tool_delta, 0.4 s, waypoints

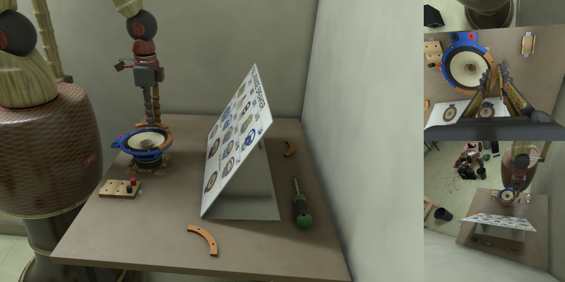R -189 421 882, -1 100 1, 12 -1 99, 14. Camera 539, 0 49 87, 100 1 0

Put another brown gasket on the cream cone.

R501499504502500498495
